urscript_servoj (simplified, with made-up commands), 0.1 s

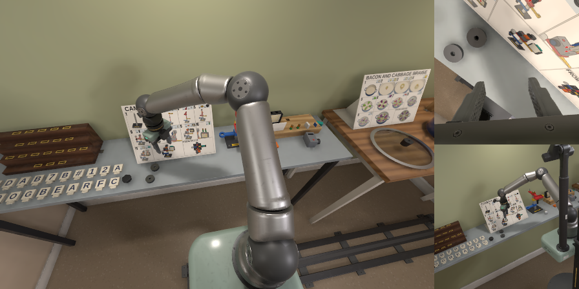R joints 5 48 58 92 -44 65 16, 512 297 153, 0 0 -100, 74 -67 0, 56. Torso joints 533. Base. Camera 8 137 720, 64 -11 -76, -17 -99 0
servoj([0.0879, 0.8412, 1.0107, 1.6017, -0.7677, 1.1424, 0.2778])
rq_move(124)
set_torso([0.533])
set_base([0.000, 0.000, 0.0000])

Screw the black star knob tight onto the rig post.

servoj([-0.0310, 0.8976, 0.9865, 1.5502, -0.8007, 1.1407, 0.2564])
